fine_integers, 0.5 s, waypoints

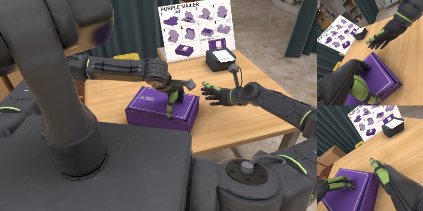R 555 -129 887, -17 87 -46, 95 2 -31, 29, tips 56 104 74, 27 143 97, 5 153 102, -17 145 98, -39 120 88. L 496 -47 902, -6 2 -100, -96 26 6, 84, tips 16 0 125, 21 -97 125, 4 -102 124, -12 -91 122, -27 -92 108. Base. Camera -144 -157 1461, 74 20 -64, 21 -98 -6
55459,-12912,88750,-16070,-13703,-6263,2926,5585,10398,7420,2677,14349,9721,454,15299,10222,-1749,14483,9759,-3928,12037,8850,49598,-4745,90219,18913,-24680,-802,8402,1568,-43,12480,2125,-9680,12525,444,-10211,12423,-1228,-9060,12168,-2723,-9222,10798,0,0,0

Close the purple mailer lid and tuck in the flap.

55477,-12850,88715,-16063,-13692,-6259,2906,5509,10327,7478,2675,14295,9726,455,15307,10211,-1754,14474,9770,-4035,12291,8489,49315,-4628,89153,18671,-24388,-1508,7982,1462,99,12434,2084,-9513,12483,424,-9284,12550,-1228,-9460,12168,-2723,-9522,10698,-18,7,2
